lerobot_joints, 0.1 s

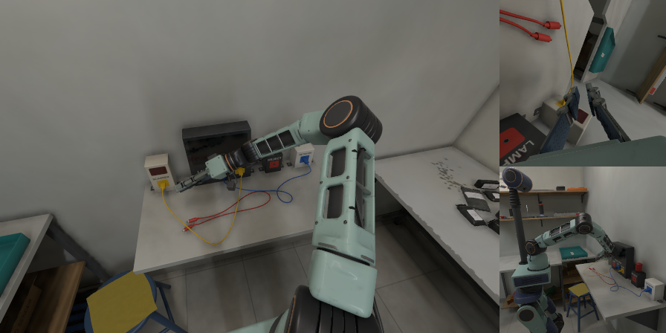R joints 35 64 45 94 36 48 -73, 553 220 118, 0 92 -40, -60 32 73, 18. Torso joints 399. Base. Camera 1 115 681, 72 -18 -67, -24 -97 0
{"j1.pos": 35.4, "j2.pos": 64.1, "j3.pos": 45.3, "j4.pos": 94.4, "j5.pos": 35.7, "j6.pos": 48.4, "j7.pos": -72.5, "grip.pos": 13, "t1.pos": 398.7, "forward.pos": 0.0, "left.pos": 0.0, "turn_left.pos": 0.0}

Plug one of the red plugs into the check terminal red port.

{"j1.pos": 33.6, "j2.pos": 60.8, "j3.pos": 43.9, "j4.pos": 93.8, "j5.pos": 31.1, "j6.pos": 49.8, "j7.pos": -73.7, "grip.pos": 13, "t1.pos": 398.7, "forward.pos": 0.0, "left.pos": 0.0, "turn_left.pos": 0.0}
